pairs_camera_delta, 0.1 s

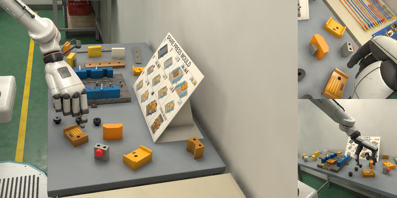R -261 56 1145, -7 85 52, 63 44 -64, 62, tips 21 9 177, 21 123 178, 9 62 106, -14 57 93, -30 55 84. Base. Camera 750, 6 -85 -52

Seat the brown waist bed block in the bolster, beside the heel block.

position x=+2 y=+33 z=+3 rotation rx=-0.8 ry=+0.1 rz=-1.0 grip=+1 thumb thumb_x=+0 thumb_y=+0 thumb_z=+0 index index_x=+0 index_y=+0 index_z=+0 middle middle_x=+0 middle_y=+0 middle_z=+0 ring ring_x=+0 ring_y=+0 ring_z=-1 little little_x=+0 little_y=+0 little_z=+0 | base forward=+0 left=+0 turn_left=+0.0
